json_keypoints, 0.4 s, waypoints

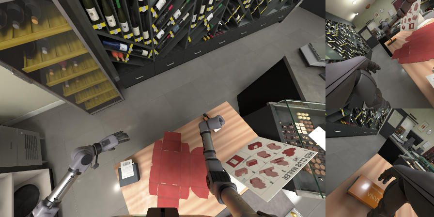R 479 -408 931, 0 -1 -100, 52 -85 1, 83, tips 15 -2 124, 25 95 126, 5 96 125, -11 40 66, -27 38 59. L 300 281 1027, 14 -20 -97, -56 80 -24, 96, tips 15 12 123, 26 -105 124, 5 -106 125, -16 -106 122, -40 -102 103. Base. Head 0 66. Camera 219 0 1785, 41 0 -91, 0 -100 0
{"right": {"points": [478.4, -407.2, 1051.2, 451.8, -364.2, 930.9, 505.4, -451.6, 931.5], "thumb": [14.8, -2.3, 124.4], "index": [24.9, 95.0, 125.7], "middle": [5.0, 95.6, 125.3], "ring": [-11.3, 40.2, 65.8], "little": [-27.1, 37.8, 59.2]}, "left": {"points": [283.2, 304.5, 1143.4, 267.3, 326.8, 1012.9, 331.9, 234.6, 1040.9], "thumb": [15.0, 12.0, 123.1], "index": [25.9, -105.4, 124.4], "middle": [5.0, -106.2, 125.3], "ring": [-16.1, -106.3, 121.7], "little": [-39.7, -102.0, 103.2]}, "base": [0.0, 0.0, 0.000], "head": [0.001, 1.153]}

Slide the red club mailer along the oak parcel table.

{"right": {"points": [478.5, -407.3, 1085.2, 451.7, -364.0, 964.9, 505.4, -451.8, 965.4], "thumb": [15.4, -2.2, 124.4], "index": [25.0, 95.2, 125.6], "middle": [5.0, 95.0, 125.2], "ring": [-11.4, 40.2, 65.9], "little": [-27.4, 37.6, 58.8]}, "left": {"points": [283.9, 303.8, 1143.8, 268.0, 326.1, 1013.3, 332.6, 233.8, 1041.3]}, "base": [-0.1, -0.1, 0.000], "head": [-0.001, 1.153]}
